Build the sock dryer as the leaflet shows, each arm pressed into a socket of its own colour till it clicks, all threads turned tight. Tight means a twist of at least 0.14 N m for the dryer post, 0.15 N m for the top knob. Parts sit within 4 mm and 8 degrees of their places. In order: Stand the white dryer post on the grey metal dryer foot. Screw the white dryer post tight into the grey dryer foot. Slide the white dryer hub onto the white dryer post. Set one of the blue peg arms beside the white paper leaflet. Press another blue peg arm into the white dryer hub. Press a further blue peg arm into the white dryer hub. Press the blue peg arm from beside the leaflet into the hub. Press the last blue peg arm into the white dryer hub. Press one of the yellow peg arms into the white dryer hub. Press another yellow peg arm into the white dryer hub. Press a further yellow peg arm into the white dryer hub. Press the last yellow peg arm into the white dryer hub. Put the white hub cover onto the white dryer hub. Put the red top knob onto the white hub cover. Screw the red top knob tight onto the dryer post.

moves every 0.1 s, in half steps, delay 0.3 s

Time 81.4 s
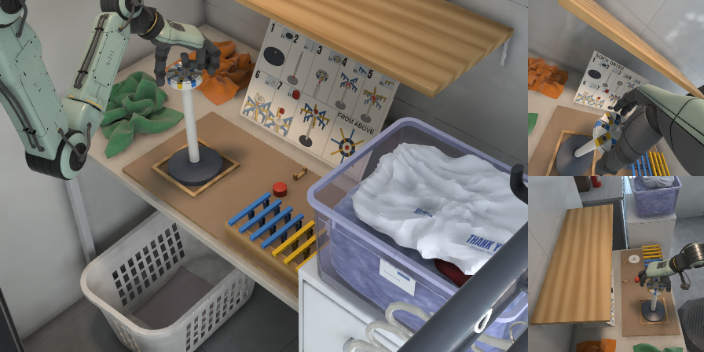C543 R441784644501600501592499540102t519493649i531614650m508614650r487549573e385767557

Rt500502500
R500498500
R500486500
R500470500m500498500
R502458496t500503500i500496500m500495500
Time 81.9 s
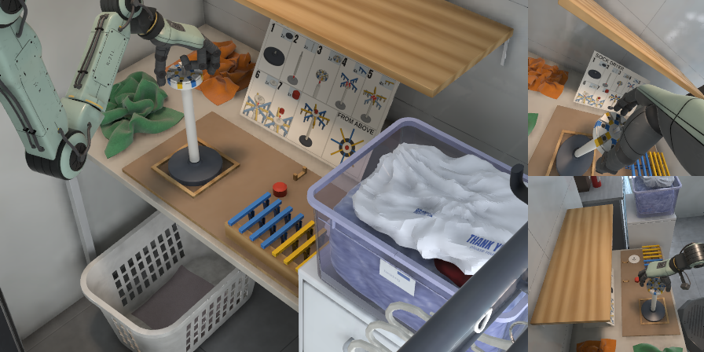C543 R441784644501600501592499540099t519496649i531614650m508615650r487548579e385767557

R507458488t500507500i500493500m500491500
R518484471500496500500t500510500i500490500m500490500
R527516452500486500500t500510500i500490500m500489500
R532538442500470500500t500510500i500490500m500489500
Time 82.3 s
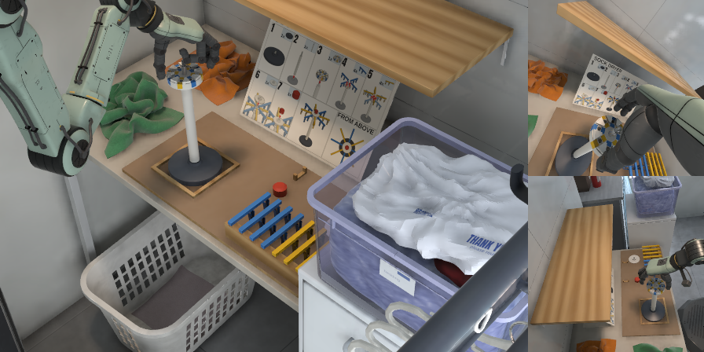C543 R441778644501600501592499540096t520498649i531614650m508613650r487548579e386767560

R532546440500454498500t500510500i500489500m500489500
R530546446502448498500t500509500i500489500m500489500
R525544454502448498500t500509500i500489500m500489500
R525544458502448498500t500509500i500489500m500488500
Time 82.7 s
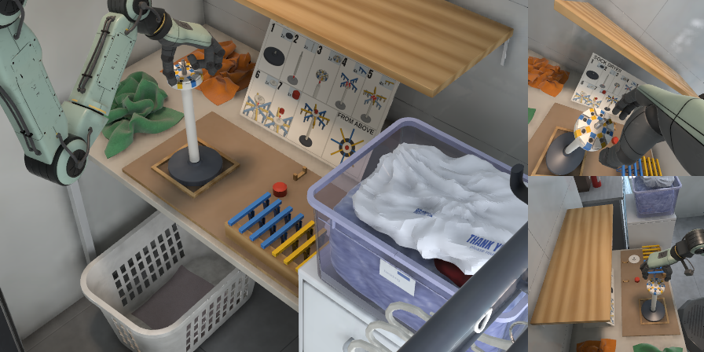C543 R446780635500600501586499551071t520510649i531601650m508600650r487548579e385768552

R525544458502450498500t500509500i500489500m500488500
R523544457502450498500t500510500i500489500m500490500
R523542459504450498500t500511500i500493500m500495500
R525542460504448498500t500504500i500498500m500499500
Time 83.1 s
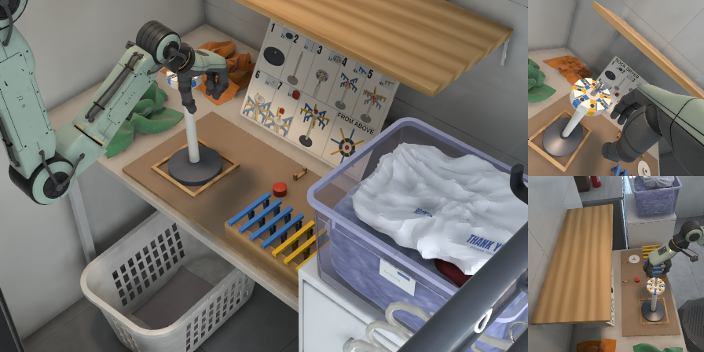C543 R452789624501600503559497581047t520521649i531588650m508586650r487548579e380769543

R525546458502446498500t500506499i499495499m500496499r500500499
R525550456502444498500t500502500i500498500m500499500r500500501
R527552456502442500500t500502500
R529554454502440500500t500508498i500497499m500497499r500500499
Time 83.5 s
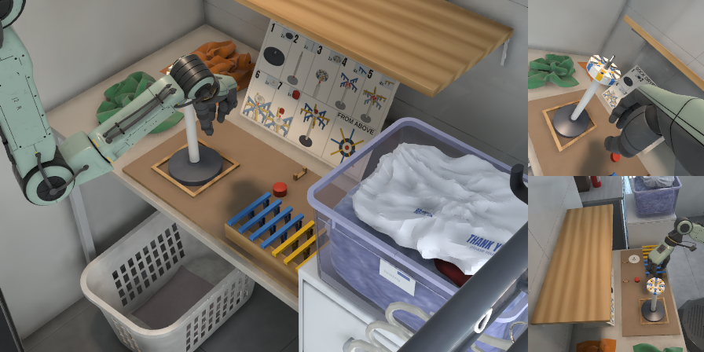C543 R457799615501600506524494597026t520532649i531578650m508577650r487548579e382769543

R529556454500438500500t500503500i500500499m499500500r500501500
R527556454500438500500m500501500
R527556456502442500500i500502501m500502501r500500501
R527556458502448502500
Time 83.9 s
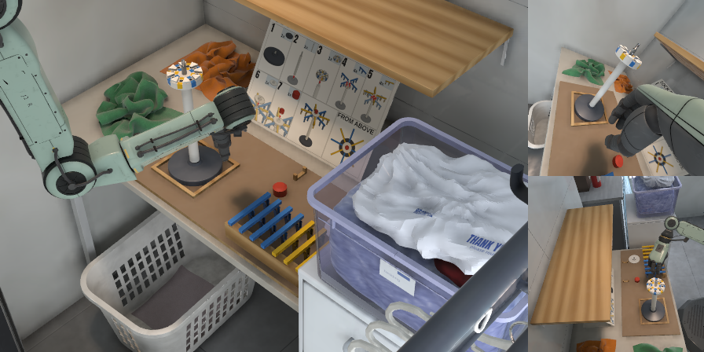C543 R463811605498600508480491598021t520535649i531575650m508575650r487548580e394767546

R525558460500456502500
R520558465498470500500
R514556471498484498500
R507544482
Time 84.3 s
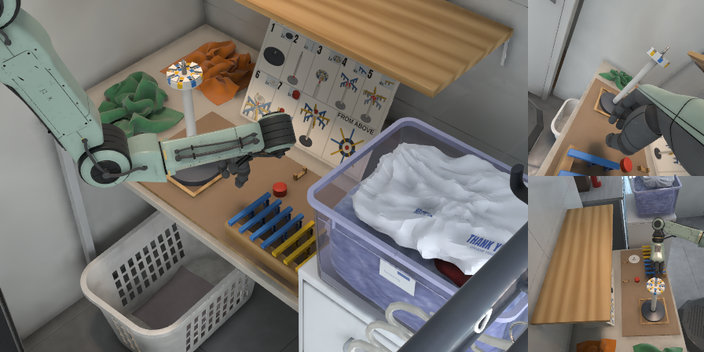C543 R470825594493599509437489577019t520537649i531576650m508576650r487548580e416761550

R502528494
R500512500
hold
R500500500500500500500
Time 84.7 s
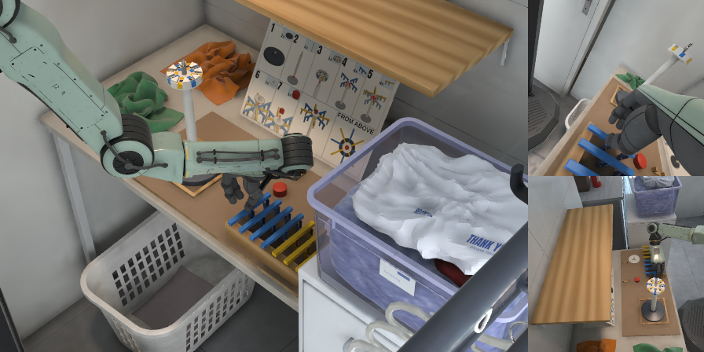C543 R472836589492599508429489569019t520537649i531575650m508575650r487548580e421759550

hold
hold
R500500502
R500504504
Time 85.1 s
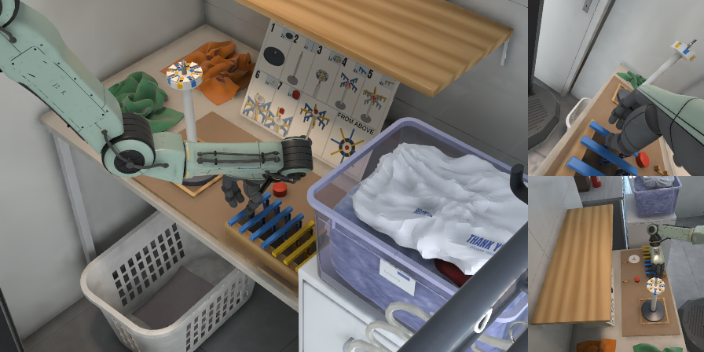C543 R472837589492599507429489569019t520537649i531575650m508575650r487548580e422759550

R498516504500498500500
R498528502t500503500i500497500m500498500
R500524502500494500500t500506500i500494500m500494500
R498512502500488500500t500506500i500494500
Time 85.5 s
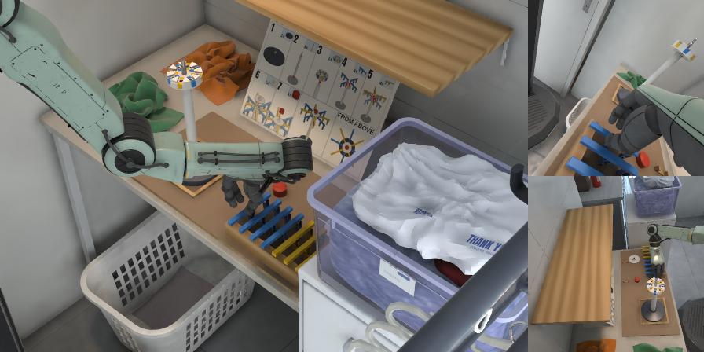C543 R472838589492599507429489569019t520537649i531575650m508575650r487548580e422758551

R498506502500490500500t500506500i500493500m500494500
R498506502500494500500t500501500m500499500
Rt501512496i499494497m500495497r500500498
Rt502524491i498489495m499490495r500500496
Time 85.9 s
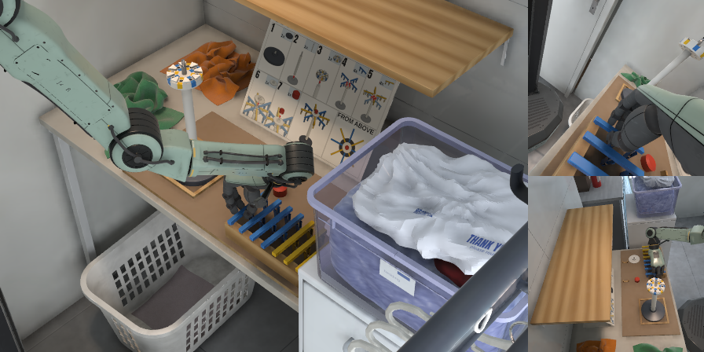C543 R472842590492599507424489565010t520541649i531570651m508571650r487548580e425757552

Rt504533486i497485493m499486493
Rr500500496
R498498500i497485494r500500497
R498488500r500500497
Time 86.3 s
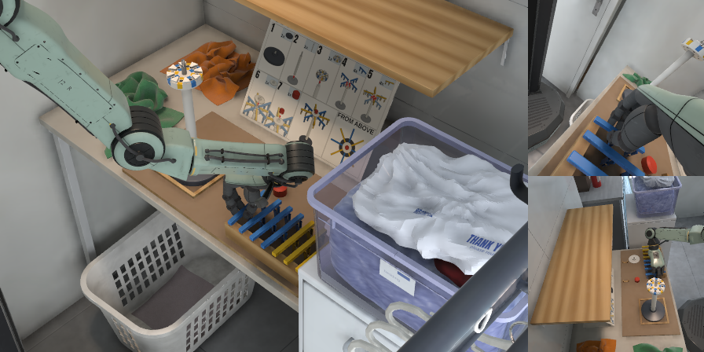C543 R472843590492599507423489563007t520543649i531568650m508569649r487548577e426756553

R500472502m498486493r500501497
R505450512
R510430529500502500500r500501497
R514414555500506500500
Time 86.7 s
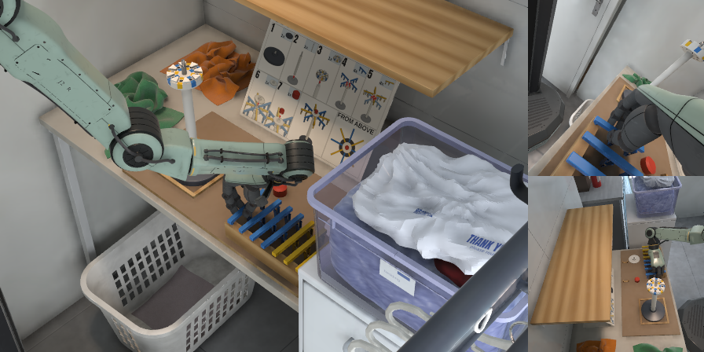C543 R472841590492599507423489563006t520544649i531568650m509569649r487548573e426756552

R515404575500508500500r500501497
R510400587500512500500
R502400592500514502500
R494402594502514502500r500502498
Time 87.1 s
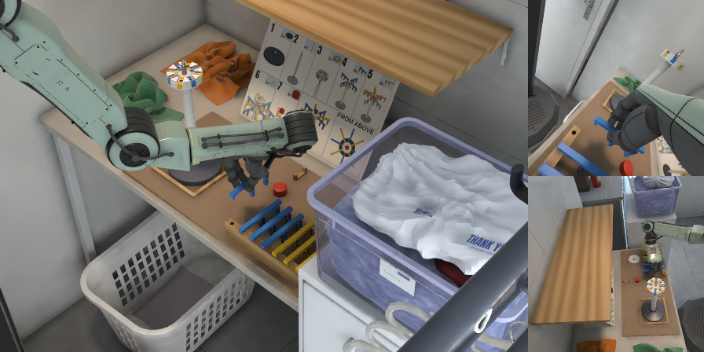C543 R474825599492599507425490566006t520544649i531568650m507569649r487550570e423757554

R488404593502516500500
R478406593502516500500
R470406592502514502500
R460410591502514502500
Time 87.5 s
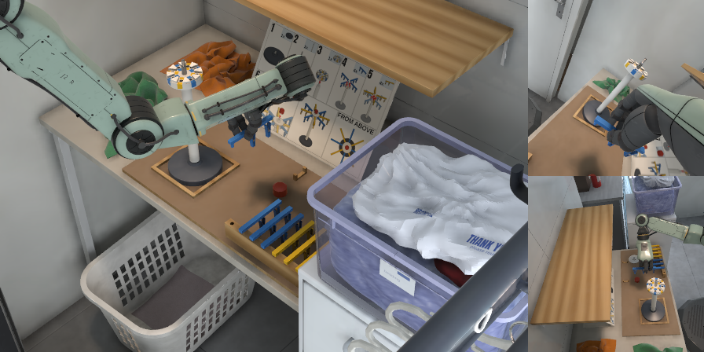C543 R474803618493600507432490573006t520544649i531568650m507569649r487551568e424756560

R452414589502514500500
R446428578500512500500
R447446567500508500500
R455472549
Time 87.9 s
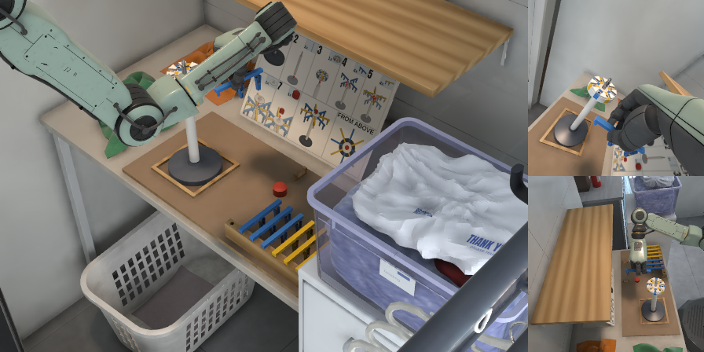C543 R466782639494600508441490580006t520544649i531568650m507569649r487552567e423754568

R466496532
R481512517502500502500
R494520506
R500518500
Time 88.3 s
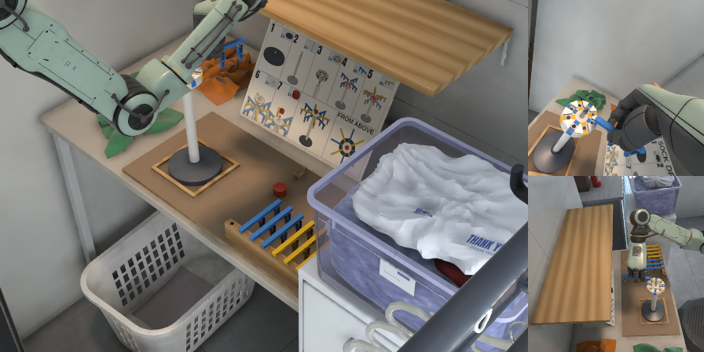C543 R455773652495600508445491583006t520544649i531568650m507569649r487552567e420754575

R500514498502500500500
hold
hold
hold
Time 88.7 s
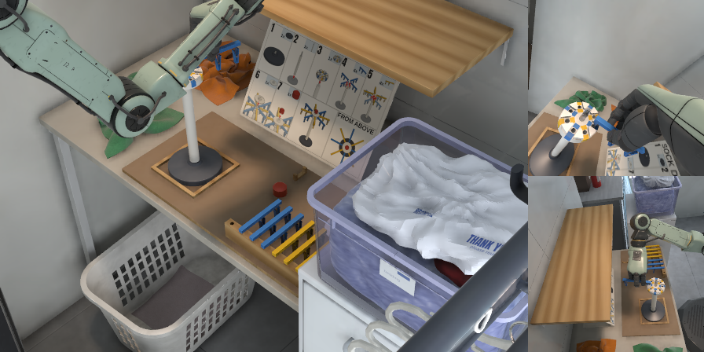C543 R454776653494599508445490583006t520544649i531568650m507569649r487552567e418755575

R502500496502502500500
R502500494504502500500
R500504496
R500508498
R500512500
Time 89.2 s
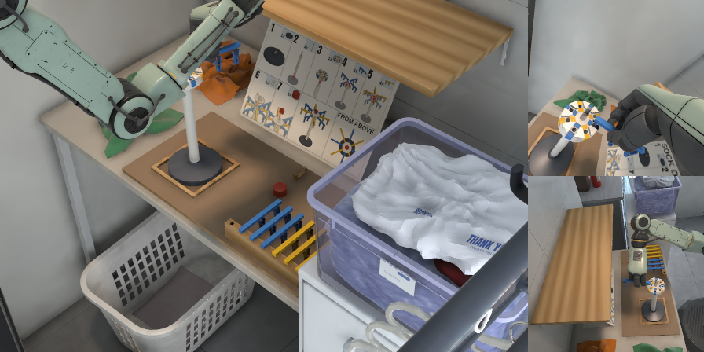C543 R454777653494599509446489583006t520544648i531568650m507569649r487552567e417755574

R500512500t503531487i496484494m500487494
hold
hold
hold
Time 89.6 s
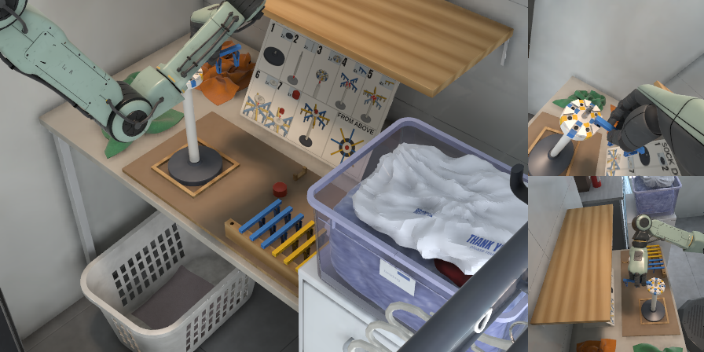C543 R454779653494599511446488583006t520544649i531568650m507569649r487552567e416756573

R500504500
R500510500
R500520500
R500528500
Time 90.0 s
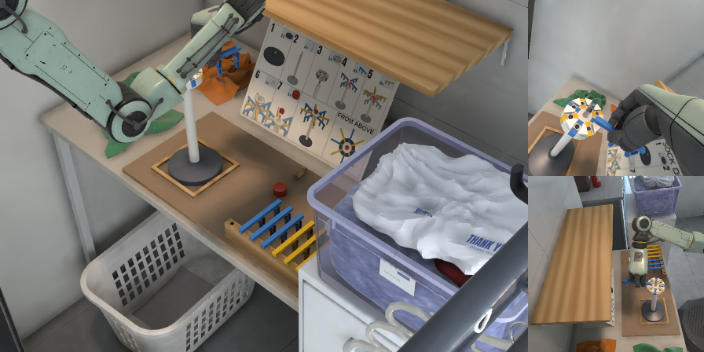C543 R454779653494599511446488583006t519544648i529568650m508569649r487552567e416756573

R498530500
R498536498i499484494m499485493
R500534498498500502500
R500524498t504522491i499488495m499488495
